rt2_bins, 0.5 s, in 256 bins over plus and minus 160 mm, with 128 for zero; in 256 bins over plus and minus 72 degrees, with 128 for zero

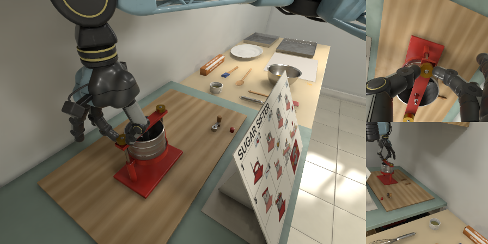R 709 50 209, 1 0 -100, 97 22 1, 19, tips 0 -23 176, 30 95 176, 0 19 178, -30 94 176. Camera 432 248 510, 38 -67 -64, -87 -50 1

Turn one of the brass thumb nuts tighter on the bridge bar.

0 128 128 128 128 128 104 248 128 128 128 128 128 128 128 128 128 128 128 128
